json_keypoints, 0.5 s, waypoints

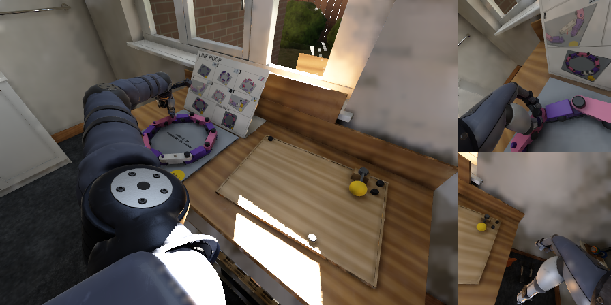R 500 -97 1061, 0 0 -100, 100 0 0, 96, tips 15 -12 123, 21 106 124, 4 106 125, -13 107 122, -28 104 102. L 321 886 792, 0 0 -100, -22 -98 0, 13, tips 14 -31 124, 24 -58 126, 6 -60 125, -10 -43 56, -22 -42 51. Head 56 43. Camera 97 69 1285, 41 60 -68, 83 -56 0
{"right": {"points": [500.0, -96.9, 1181.0, 441.9, -96.8, 1061.1, 557.9, -96.9, 1061.0], "thumb": [14.9, -12.0, 123.1], "index": [21.1, 105.6, 124.2], "middle": [3.9, 106.3, 125.3], "ring": [-12.5, 106.7, 121.6], "little": [-28.1, 104.4, 102.2]}, "left": {"points": [320.2, 885.8, 911.7, 317.2, 869.6, 791.7, 324.3, 901.7, 791.7], "thumb": [14.3, -31.2, 124.5], "index": [24.1, -58.0, 125.7], "middle": [6.5, -60.2, 125.4], "ring": [-9.9, -43.0, 55.6], "little": [-21.8, -41.7, 51.0]}, "head": [0.974, 0.754]}

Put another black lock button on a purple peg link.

{"left": {"points": [320.5, 886.3, 908.0, 318.9, 876.1, 788.0, 323.4, 896.0, 788.0], "thumb": [15.2, -37.2, 123.5], "index": [23.1, -54.9, 124.6], "middle": [6.5, -58.2, 124.4], "ring": [-10.0, -43.2, 55.2], "little": [-21.2, -40.8, 51.7]}, "head": [0.971, 0.755]}
